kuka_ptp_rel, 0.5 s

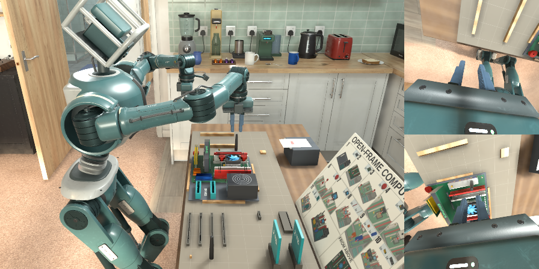R joints 99 -5 -90 62 -82 93 -24, 487 87 165, 0 -1 -100, 100 3 0, 20. L joints 121 89 -105 137 -78 100 49, 283 328 163, 0 0 -100, 0 -100 0, 31. Torso joints 392. Base. Camera 376 -1080 683, -2 91 -42, 100 2 0

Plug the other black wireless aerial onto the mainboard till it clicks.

R: PTP_REL {A1 0.16, A2 26.39, A3 0.74, A4 28.71, A5 0.28, A6 0.48, A7 2.87}
R: GRIP(27.1)
L: PTP_REL {A1 -0.01, A2 0.17, A3 -0.01, A4 0.01, A5 -0.05, A6 0.01, A7 -0.15}
